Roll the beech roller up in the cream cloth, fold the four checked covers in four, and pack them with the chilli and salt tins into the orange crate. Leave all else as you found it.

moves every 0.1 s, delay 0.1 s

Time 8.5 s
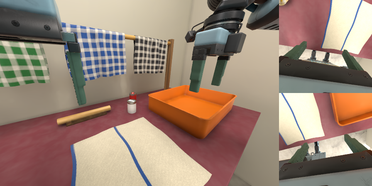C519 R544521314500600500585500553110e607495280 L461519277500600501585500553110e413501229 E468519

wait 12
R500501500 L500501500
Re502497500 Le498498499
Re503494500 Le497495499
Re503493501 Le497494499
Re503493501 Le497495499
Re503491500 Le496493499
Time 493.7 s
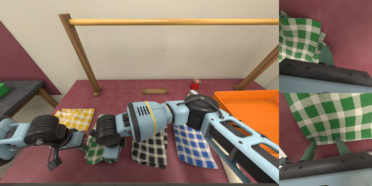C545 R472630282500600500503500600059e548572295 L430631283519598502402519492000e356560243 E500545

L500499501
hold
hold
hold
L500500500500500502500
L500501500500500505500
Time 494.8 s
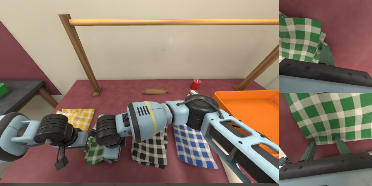C545 R472631282500600500503500600059e548572295 L430631283504600501400504492000e359561251 E500545

L500501500499500506500
hold
hold
hold
L500501498
L500501496
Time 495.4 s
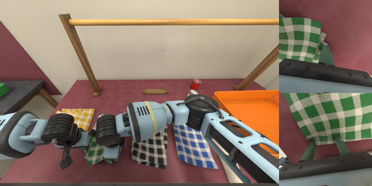C545 R472631282500600500503500600059e548572295 L430631283496600500400496492000e362563256 E500545

L500502494
L501501493
L501501492
L501501492
L500501492
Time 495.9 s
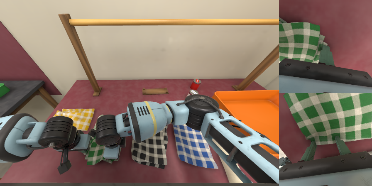C545 R472631282500600500503500600059e548572295 L431631280497600501400497492000e361563255 E500545

L500501492
L500501493
L500501496
L500501498
hold
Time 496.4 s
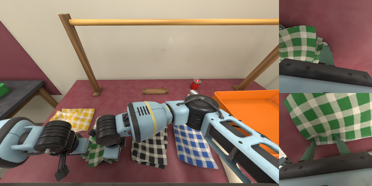C545 R472631282500600500503500600059e548572295 L431631277497600501400497492000e361563254 E500545

hold
R500494500 L500494499500500499500
R500487500 L499486500500500498510
R500482501 L499481502500498497507
R500481501 L499480503499494497504
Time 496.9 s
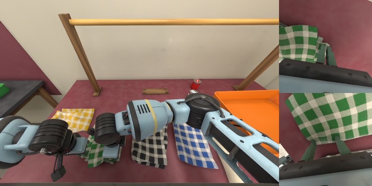C545 R472627282500600500503500600059e548571295 L431627277498600500400499491010e360562253 E500545

R500482504500500501500 L500482505499489498500
R500485508499500501500 L501485509499486499512
R501488512499500501500 L501488513499484499500
R500488515499500501500 L501489516500483499506e502493506
R500489518 L501490518500483499500
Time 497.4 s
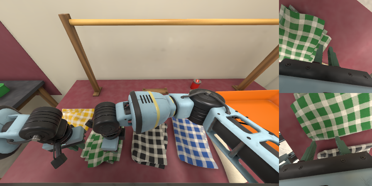C545 R472618286498600499503501600059e549567297 L431618281502600499405502468022e359558252 E500545

R500491520499500501500 L501491520499484499506
R500493520 L501493521499484499500
R500494521 L501494522500484499506
R499496520500500501500 L501496521500484499500
R499497519499500501500 L501497521500484499504
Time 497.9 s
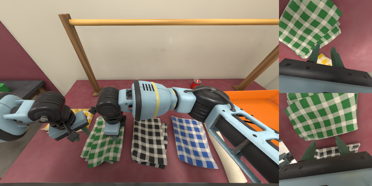C545 R472614297497600497503503600059e550564298 L432614292504600500419503441034e361557256 E500545

R500499518499500501500 L501499520499484499500
R500500517499500501500 L502500519498484500504
R499500517 L502501518497484500500
R499500516499500501500e499496501 L503500519497484500504
R498501516499500502500 L504501519497483500500e510499514
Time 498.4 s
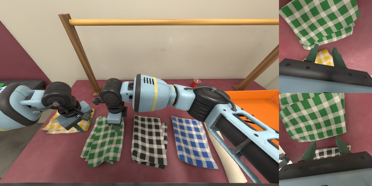C545 R472614306495600495503505600059e550564298 L432614303506600498441501419046e364558262 E500545

R498501517 L505501520497484501503
R498501517 L506502520497484501500
R498503517499500501500 L506503519497484500504
R498503517 L506503520498484500500
R498504517499500501500 L507504521498484500503
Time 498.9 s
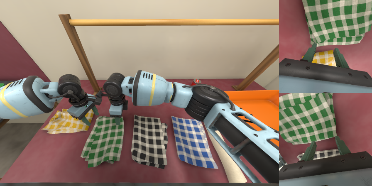C545 R471615315493599493502507600059e549563298 L435615314507600494468496405053e370559270 E500545

R498505517499500502500 L508505521497484500500
R498505516 L508505521497484500500
R498504513 L506504517498488500500
R498503509 L504504511499492500500
R499502505 L502502505500496500500
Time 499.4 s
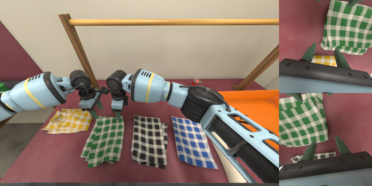C545 R470617324491599491502509600059e545564297 L439617324509599491495491401056e378561277 E500545

L501500502500498500503
hold
L500500500
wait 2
R499506496 L502506496500500501500
R499512492500500499500 L504512492501500502500
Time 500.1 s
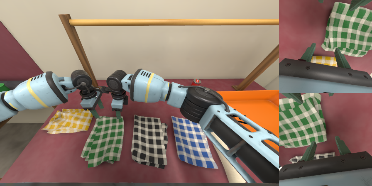C545 R470617324491599492502508600059e545564297 L439617325509599491497491400059e378561277 E500545

R499518490500500498500 L505517490501500502500
R498520490500500498500 L504518490501500502500
R499518494 L502518493
R500515498500500499500 L501515498500500501500e501503501
R500512500 L500511500
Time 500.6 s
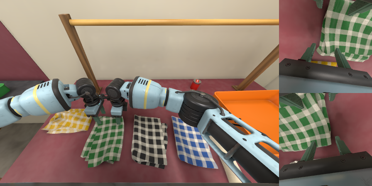C545 R469626320493599492502508600059e544568296 L441625320506600492497492400059e378565277 E500545

R499509500e499501499 L500508500
R500505500 L500506500
R500504500 L500505500
R500503500 L500503500
hold
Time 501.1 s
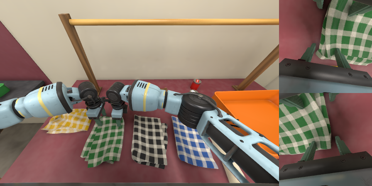C545 R469630320494599492503508600059e543570295 L441630320505600492498492400059e379565277 E500545

R500501500 L500501500
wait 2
R500502499 L500501498
R500502497500500500494 L500501497500500500494
R500502495 L500501495499500500500
R500501494498500500492 L499501495498500500492
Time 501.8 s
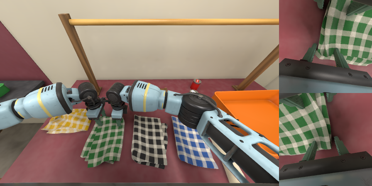C545 R469630319494600493503507600053e544570295 L441630319505600492498492400053e379565277 E500545

R500501493 L499501495
R500501494498500500492 L500501495498500500493
R500501494497500500500 L500501495498500500500
R500501495497500500493 L500501495498500500492
R499501495497500500500 L500501494497500500500
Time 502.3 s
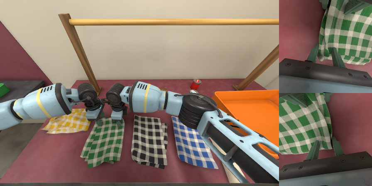C545 R469630317494599490503510599032e544570295 L441630317505599490498490401033e378565276 E500545

R499501494496500500492 L500501495496500500492
R499501494496500500500 L500501495496500500500
R500501495496500500492 L500501496496500500492
R500501495496500500500 L499501496496500500500
R501501498496500500491 L499501497497500500492
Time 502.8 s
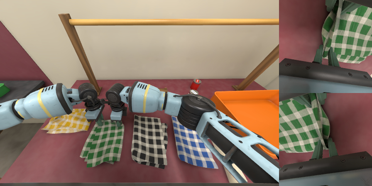C545 R469630314494598484503517599017e543571295 L441630315505598483498483401016e379566277 E500545

R501501499498500500492 L499500498498500500492
R501500500 L499500499499500500494
R501500500500500500495 L499500500500500500494
hold
R501500501 L499501501
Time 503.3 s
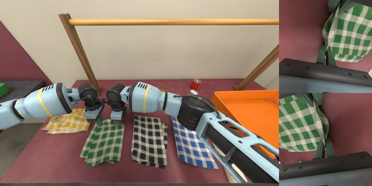C545 R469630313493598481502520598005e543572295 L441629314505598481497481402005e379566277 E500545

hold
L499500501500500501490
hold
hold
R501495500501500499500 L499495500501500500500
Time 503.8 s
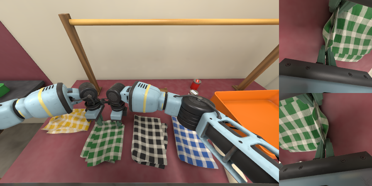C545 R469630313493598481503520598005e543572295 L441629314505598480497480402005e379566277 E500545

R501489500502500499500 L499489500502500500500
R501483499503500500500 L499482499503500500500
R501479498503500500500 L499478498503500500500
R501476498503500500500 L499476498503500500500
R501477498503500500500 L499477498503500500500
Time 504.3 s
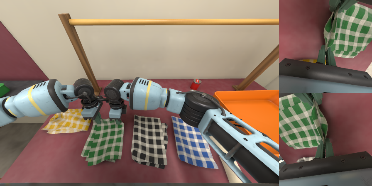C545 R469622312493599485503515599004e545568296 L441621313505599485497485401005e377563276 E500545

R501482498502500499500e502487503 L499482499502500500500
R501487499501500499500 L499487499
R500494499 L499493500
hold
hold
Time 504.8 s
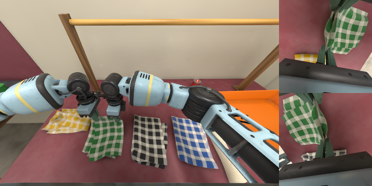C545 R469614312494599488503512599004e546563297 L441614312505599487497487401005e375559275 E500545

hold
R501491500501500500500 L500491499502500500500
R501481499502501500500 L500480497
R502470497503501499500 L500469496503500501500
R502464496503501499500 L500464497503501501500e496481499
R503461496503501499500 L501461498503501500500
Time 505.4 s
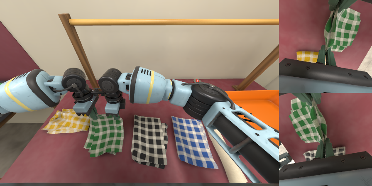C545 R469605311494599491504509600004e547557298 L441604311505599491497491400005e374554274 E500545

R504461496503501500500e503477502 L502460499503501500500
R506460496503504499500e504474502 L504459501503504500500
R509459495503507499500 L507458503503507500500
R512460495503509499500 L511460504503509500500
R515462496502509499500e512471500 L514460506503510500500e513475509
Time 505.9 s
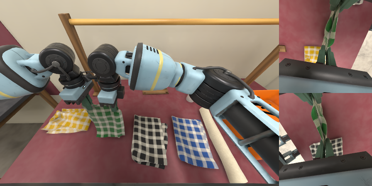C545 R471585309493600497510503599004e549547299 L444585311506600496491496400005e375546276 E500545

R517470495501511499500e515469499 L516468506502511500500e516474510
R518476495501513499500e516476498 L517475506502512500500e517479512
R518481495500513499500e515484499 L519481507501513501500e518485511
R519483495499514499500e517482498 L520483508501514500500e520482513
R520486495499515499500e520480497 L523485509500515500500e521482512
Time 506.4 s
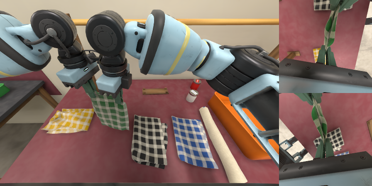C545 R480568306494600502532500595004e559532298 L454568314505600498468500405005e386534283 E500545

R520487494499515499500e520483496 L524486510500515500500e525484512
R521489495499514499500e520487496 L525488511501514501500
R522490496499514499500e518493497 L526489511501514500500
R522489496499514499500e519493496 L527488511501515500500e527486510
R521490497499515499500 L527489510500515500500e529482508
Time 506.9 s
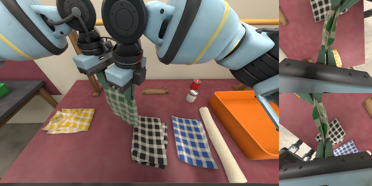C545 R490562304495600503554500584004e567527296 L466562318505600497446500416005e397529289 E500545

R521488498500515499500 L528488510501514499500
R522489499501514498500e519485492 L529489511502514498500
R522490499501514497500e518478489 L530489511503514498500
R522490499500514497500e516482490 L530489511503514498500
R522490499500514498500e516487491 L531489511502515498500
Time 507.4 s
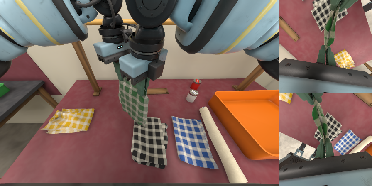C545 R501556303498600506574497567004e576520293 L482555323506600497426502432005e412523293 E500545

R523491500501514497500 L533490511502515498500
R523491501501515497500e514487490 L534490512503514498500
R522491501500514498500e515483487 L532491511503513498500
R518493500500511498490e513485488 L526493509502511498500
R513496500500508498500e508494494 L519495507502508499500
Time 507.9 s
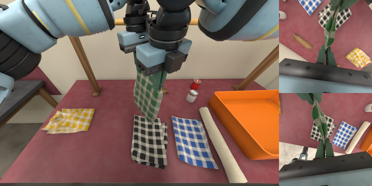C545 R512551304503600508589493545004e585512287 L499550328509600498412507454005e430520295 E500545

R506499499e504499498 L509498505
R502500499
L499500503
hold
hold
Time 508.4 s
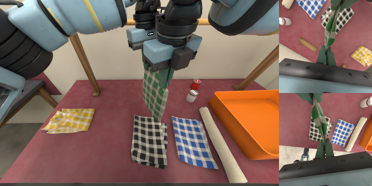C545 R516550304505599509592492539004e587511286 L504549329510599498409509460005e435520295 E500545

hold
hold
hold
hold
hold
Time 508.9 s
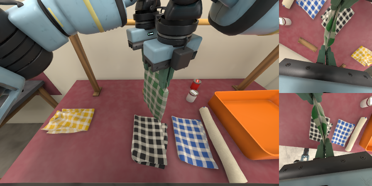C545 R516549304505599509592492539004e587510286 L504549329510599498409509460005e435520295 E500545

hold
hold
hold
hold
hold
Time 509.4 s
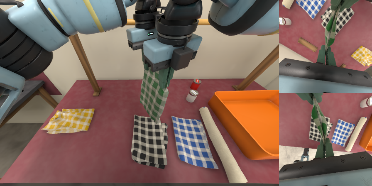C545 R516549304505599509592492539004e587510286 L504549329510599498409509460005e435520295 E500545

hold
hold
hold
hold
hold
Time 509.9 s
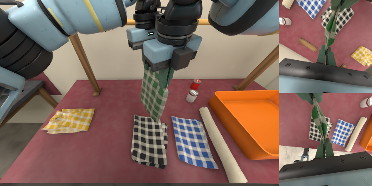C545 R516549304505599509592492539004e587510286 L504549329510599498409509460005e435520295 E500545

hold
B500498500
B500494500
B500490500
B500486500
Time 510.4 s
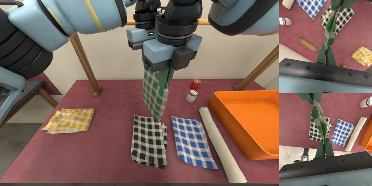C545 R516549304506599509592491539004e587510286 L504549329510599498409509460005e436520295 E500545

B500482500
B500478500
B500475500
B500472500
B500469500
